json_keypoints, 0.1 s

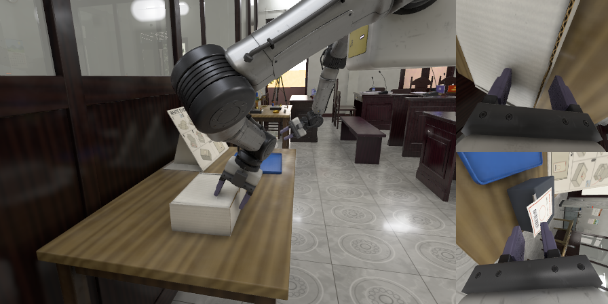R 278 -724 875, 87 2 -50, 50 2 87, 30. L 392 57 854, 44 0 -90, -90 0 -44, 66. Base. Camera 225 758 1172, 23 -94 -26, -97 -23 -3
{"right": {"points": [174.5, -726.1, 934.5, 265.9, -723.9, 852.8, 291.0, -723.1, 896.4]}, "left": {"points": [339.7, 56.8, 961.8, 353.0, 56.6, 834.9, 430.9, 56.9, 872.6]}, "base": [0.0, 0.0, 0.000]}

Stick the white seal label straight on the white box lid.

{"right": {"points": [201.4, -726.8, 927.3, 292.2, -724.2, 845.0, 317.6, -723.5, 888.3]}, "left": {"points": [340.2, 56.7, 960.1, 352.1, 56.3, 833.2, 429.9, 56.7, 869.6]}}
